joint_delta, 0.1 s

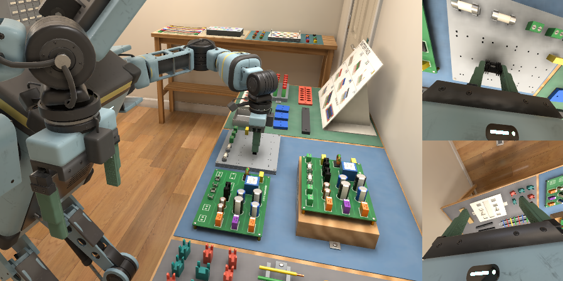R joints 19 134 35 117 137 -85 43, 380 -282 1118, 0 0 -100, 0 100 0, 110. L joints 129 66 -101 106 93 -87 46, 487 373 892, -1 0 -100, -11 99 0, 33. Torso joints 366. Base. Camera 664 -590 1423, -29 83 -47, 94 33 2

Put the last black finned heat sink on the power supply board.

L509501508502508486501494 B500500500
